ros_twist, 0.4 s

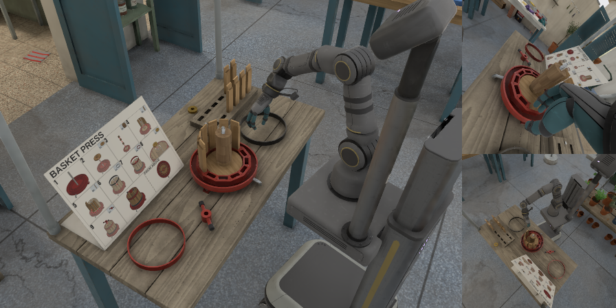R 426 37 146, -1 0 -100, 24 97 0, 27, tips 12 19 105, 18 60 105, 4 59 105. Base. Camera -279 918 1108, 49 -51 -70, -72 -69 0

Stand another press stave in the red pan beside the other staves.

twist: {linear: {x: 0.208, y: -0.085, z: 0.043}, angular: {x: 0.00, y: -0.01, z: -1.01}}
gripper: {position: 0.027}
thumb: {thumb_x: 0.000, thumb_y: 0.000, thumb_z: 0.000}
index: {index_x: 0.000, index_y: 0.000, index_z: 0.000}
middle: {middle_x: 0.000, middle_y: 0.000, middle_z: 0.000}
cmd_vel: {linear: {x: 0.000, y: 0.000}, angular: {z: 0.000}}
